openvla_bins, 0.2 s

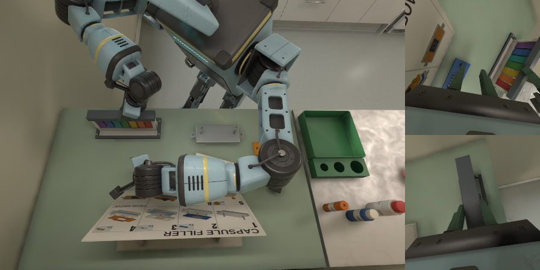R -291 -75 762, -60 34 72, -2 -91 41, 35. L -207 118 696, -38 4 92, -24 -97 -6, 34. Base. Camera 799, 6 -41 -91

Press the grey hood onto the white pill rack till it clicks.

127 128 129 128 128 128 63 128 128 128 128 128 128 79 128 128 128
